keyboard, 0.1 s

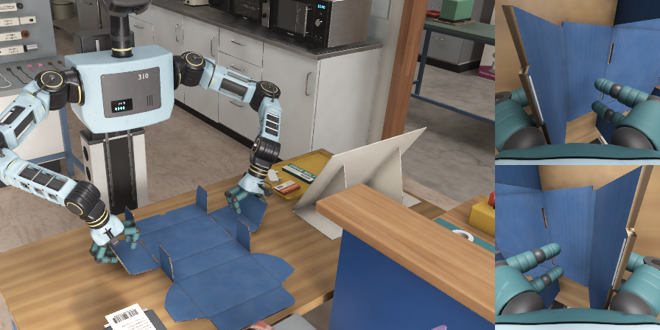R -311 865 1141, 35 91 23, -75 42 -51, 41, tips 19 -28 112, 19 29 113, -19 29 113, -19 -28 113. L 7 866 1358, -34 91 -24, -75 -42 -51, 41, tips 19 28 113, 19 -29 113, -19 -29 113, -19 28 112. Base. Camera 890, 2 45 89, 100 -3 0

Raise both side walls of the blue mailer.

R> d4 r9 w2 x1 L> a4 r9 s2 x1
